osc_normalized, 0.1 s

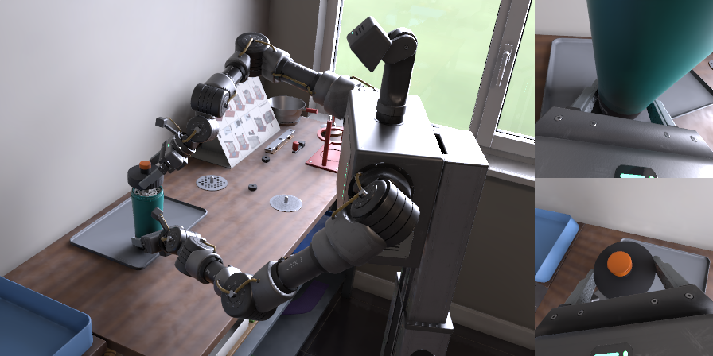R 649 -179 229, 72 11 -68, 15 -99 0, 94. L 646 -167 31, 63 -65 -42, -72 -69 0, 75. Base. Camera 251 1254 1034, 4 -88 -48, -99 -8 7

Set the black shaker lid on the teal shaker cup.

[-0.004, 0.010, -0.017, 0.000, 0.000, 0.000, -0.57, 0.000, 0.000, 0.000, 0.000, 0.000, 0.000, -0.18, 0.000, 0.000, 0.000]
